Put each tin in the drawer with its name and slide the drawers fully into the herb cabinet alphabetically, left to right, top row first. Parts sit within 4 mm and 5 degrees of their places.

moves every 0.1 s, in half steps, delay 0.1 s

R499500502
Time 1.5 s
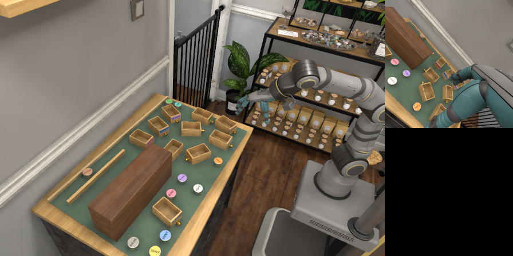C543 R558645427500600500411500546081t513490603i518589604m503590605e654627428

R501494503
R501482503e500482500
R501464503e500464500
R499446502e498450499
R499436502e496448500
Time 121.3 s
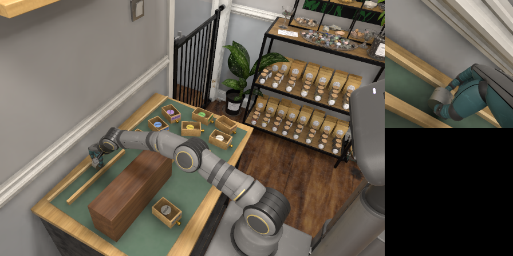C543 R417725439494600493423500564014t513521605i513559606m506537562e510657394

Rt500504499i500496499
Rt500510497i501490497m500500498
Rt501516495i502484495m500500497
hold
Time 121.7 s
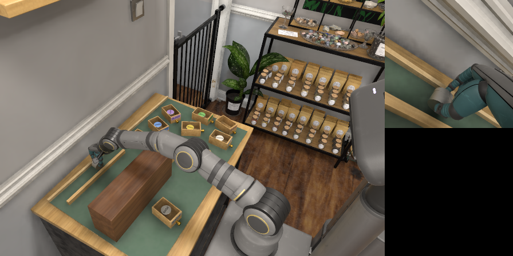C543 R417725439494600493423500564012t513522605i512556606m506537562e510657394

R500492500t502517495i503483495m500500497
R500482500t501516495m500500497
R500462500
R502442501m500500497
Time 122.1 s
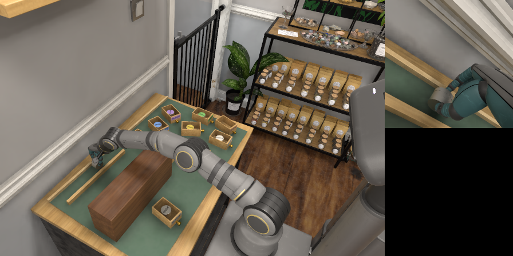C543 R417724439494600493423500564011t513523604i513556606m506537557e510656394

R502432501
R502438501
R502456501m500500498
R502476501
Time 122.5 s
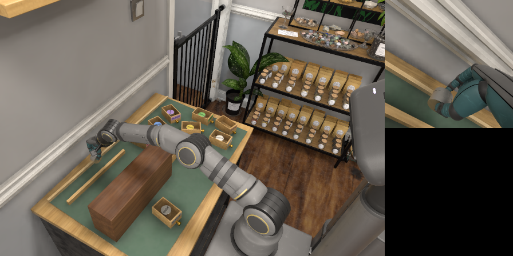C543 R417713439494600493423500564011t513523604i513556606m506537555e511651394

hold
Rm500501499
hold
hold
B498497500
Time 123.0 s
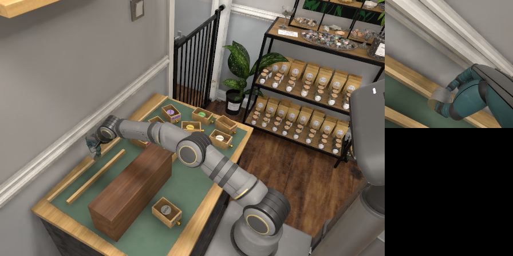C543 R417711439494600493423500564011t513523604i513556606m506538553e511651394

B492489500
R502498501 B484478500
B476466500
B469457500
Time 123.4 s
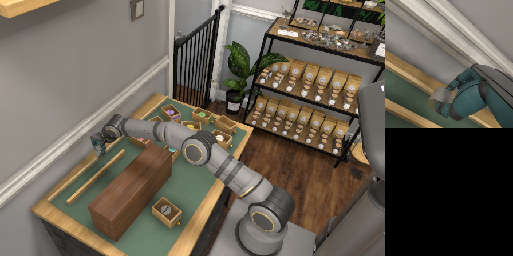C543 R426711444494600493423500564011t513523604i513556606m506538553e520651398

B465451501
B463448501
B464449500
B466453500
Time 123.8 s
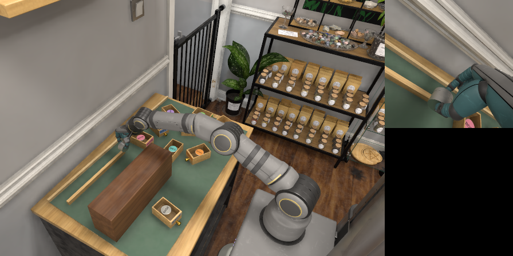C543 R448711456494600493423500564011t513523604i513556606m506538553e542651410

B471460500
B478470500
B487481500
hold
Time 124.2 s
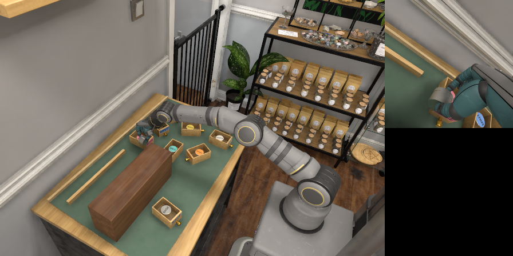C543 R463711463494600493423500564011t513523604i513556606m506538553e557651418

R497502498501500498500
hold
hold
hold
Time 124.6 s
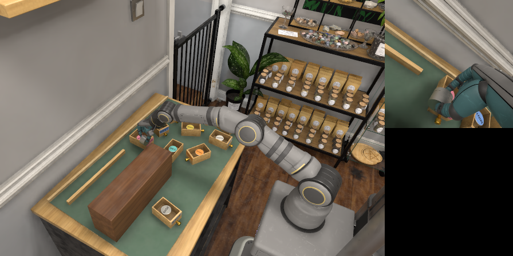C543 R463711463495600493423500564011t513523604i513556606m506538553e557651418

R507498497502498504500
R516498489506494509500
R534498481514486516500
R549498472517482521500
